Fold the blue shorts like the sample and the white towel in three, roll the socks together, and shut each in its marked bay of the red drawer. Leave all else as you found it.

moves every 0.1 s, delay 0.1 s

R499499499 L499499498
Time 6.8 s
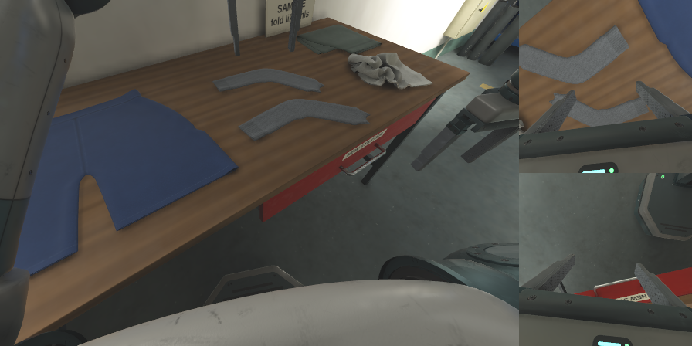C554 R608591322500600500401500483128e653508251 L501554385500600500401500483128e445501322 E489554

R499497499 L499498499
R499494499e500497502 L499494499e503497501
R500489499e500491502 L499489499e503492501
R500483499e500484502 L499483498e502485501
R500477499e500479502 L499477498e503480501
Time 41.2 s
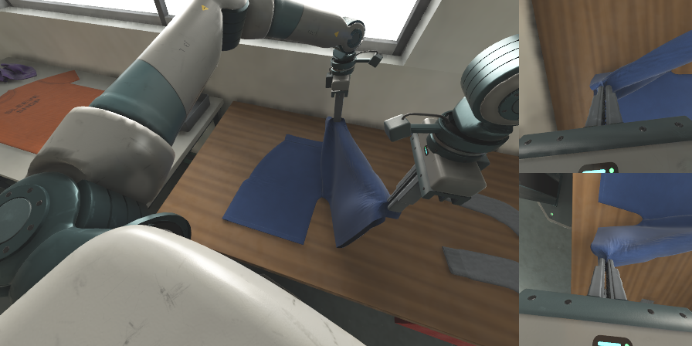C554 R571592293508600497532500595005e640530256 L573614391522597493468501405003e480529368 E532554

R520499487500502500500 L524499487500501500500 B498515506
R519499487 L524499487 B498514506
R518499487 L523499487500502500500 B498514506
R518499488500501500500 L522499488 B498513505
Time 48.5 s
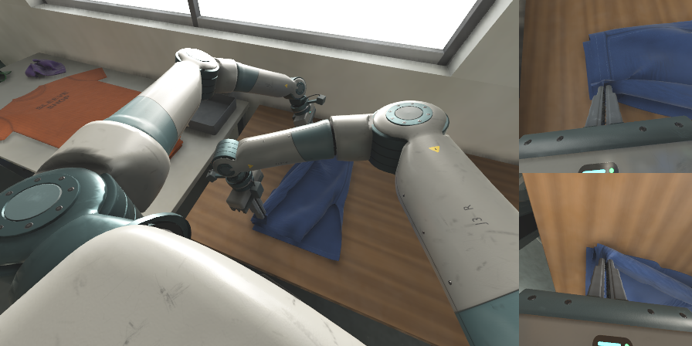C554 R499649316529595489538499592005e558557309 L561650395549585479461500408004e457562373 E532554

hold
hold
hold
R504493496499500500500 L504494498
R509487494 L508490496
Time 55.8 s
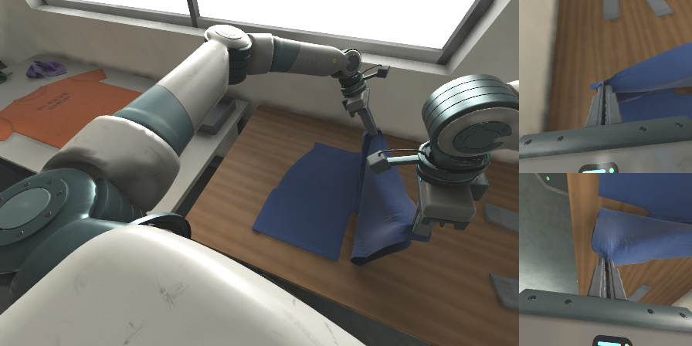C554 R577598285536592485539500592005e628512264 L599617377561575475461500408003e477549371 E532554

R468515510499500498500 L488503504498500497500
R468514510 L488503504499500497500
R468513510499500498500 L488505504499500496500
R468512510 L487506505499500496500
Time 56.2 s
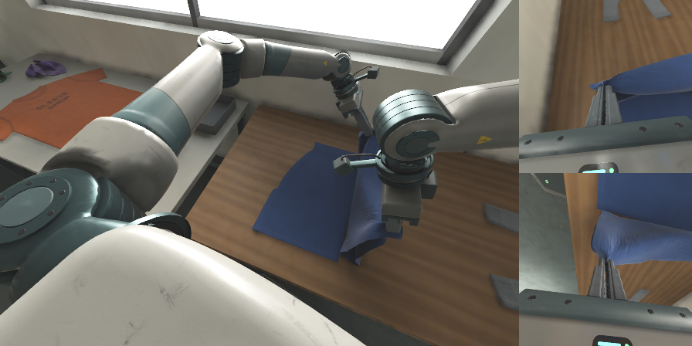C554 R567603288538591484539500592005e619515276 L596618379563573474462500408003e473552372 E532554

R467511510 L487509505498500496500
R466510511500500499500 L486509505
R467511510 L486511505499500497500
R467511510500500499500 L485512505499500497500
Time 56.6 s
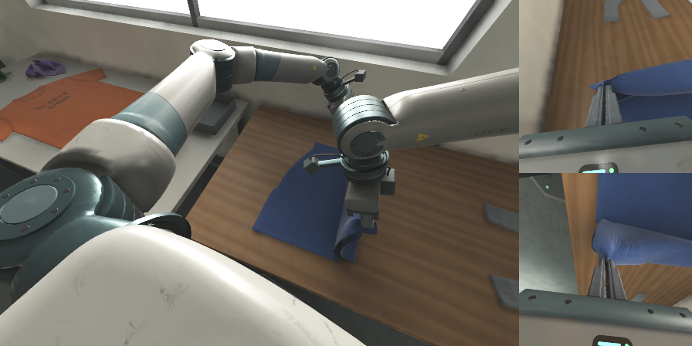C554 R557607292539590483539500592005e608518286 L591622381566570472461500408003e467557372 E532554

R469513510500500499500 L485512506499500496500
R469515510e467511522 L485513505498500496500
R471518509500500499500 L484514506498500496500
R472519509500500499500 L484515506498500496500
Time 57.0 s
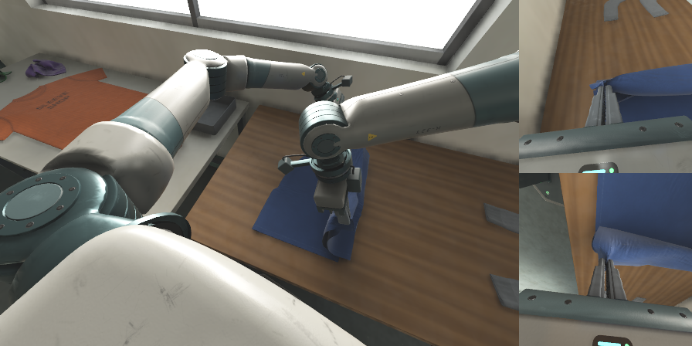C554 R545613297541590483539500592005e597522294 L586627384569566471461500408003e462563373 E532554

R473521508500500499500 L484514506499500495500
R474523508500500499500 L484516506499500496500
R476525507500500499500 L484516506499500496500
R478525507 L485516506499500496500
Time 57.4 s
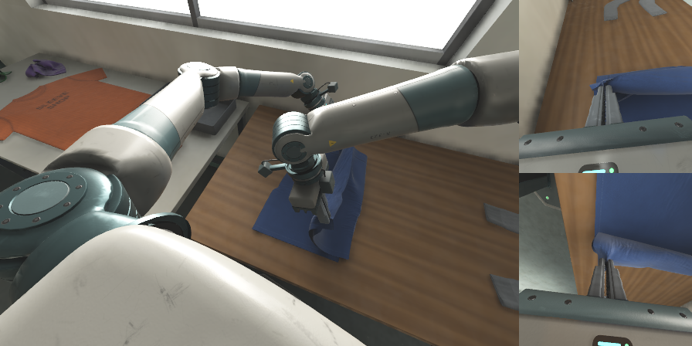C554 R537621300542589482539500592005e587528300 L580633386572562469461500408003e457570372 E532554

R482522505500499499500 L487514505499499496500
R486517504 L490511504499499497500
R492511502 L494506502
L497502500
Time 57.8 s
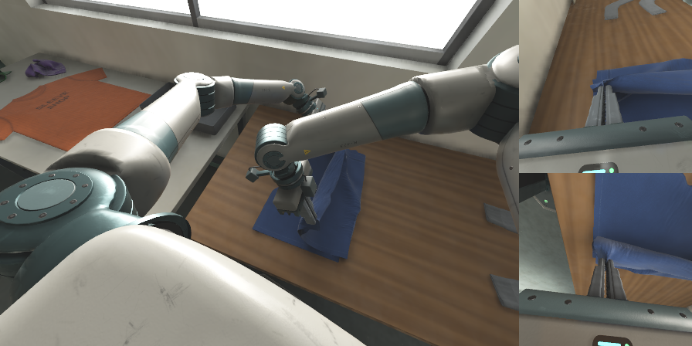C554 R533626301543588482538500592005e581533303 L577636388575559469462500408003e453575371 E532554

R499501499
R500499498
hold
hold
hold
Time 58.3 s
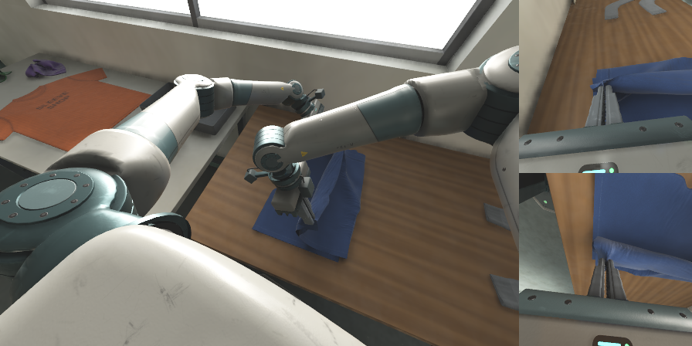C554 R532627302543588482538500592005e580534304 L577636388575559469462500408003e453575371 E532554

hold
R497502500 L498500500500500499500
R492506502 L496503501
R486511504500501499500 L492506502499500498500
R481514506 L490508504499500497500
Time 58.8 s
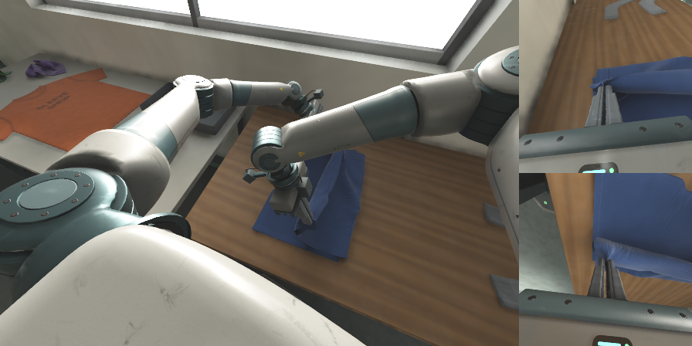C554 R530628303543588482539500592005e578535305 L576637389575558469462500408003e452577371 E532554

R479517506500500499500 L489510504498500496500
R478518507 L489511504499500496500
R478519507 L490511503498500495500
R478518507500500499500 L489511504499500495500
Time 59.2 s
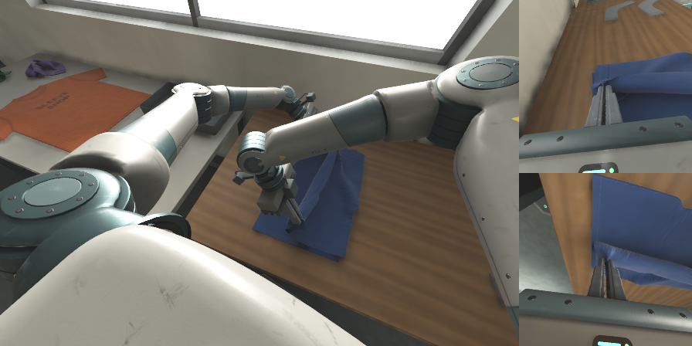C554 R523634305544588481539500592005e570541307 L572641391578554468462500408003e450582369 E532554

R479518507 L489511504498500495500
R478518506500500498500 L489510504498500495500
R479519506500500498500e475523504 L489511504498500495500
R479518506e482540501 L490510504498500495500e501514494
